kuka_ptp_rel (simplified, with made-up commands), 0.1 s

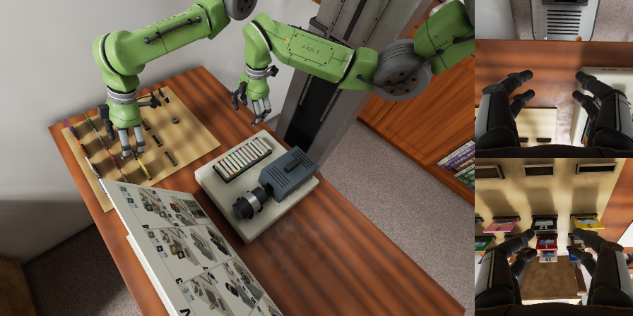R joints -5 3 33 53 23 -85 -60, 597 -161 86, 29 1 -96, 0 100 1, 60, tips 19 -38 147, 18 38 147, -18 38 146, -18 -38 146. L joints -61 -25 33 86 39 -116 9, 228 -64 77, -1 0 -100, 0 100 0, 67, tips 18 41 146, 18 -41 146, -18 -41 146, -18 41 146. Torso joints 810. Base. Camera 625 305 623, -39 -39 -83, -78 62 8

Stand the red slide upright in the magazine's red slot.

R: PTP_REL {A1 -0.10, A2 -0.15, A3 0.11, A4 0.14, A5 -0.04, A6 -0.09, A7 0.14}
R: GRIP(59.4)
L: PTP_REL {A1 -0.02, A2 -0.18, A3 0.02, A4 0.18, A5 -0.03, A6 0.05, A7 0.00}
L: GRIP(67.0)
SET_base({forward 8.9, left -8.3, turn_left 0.01})
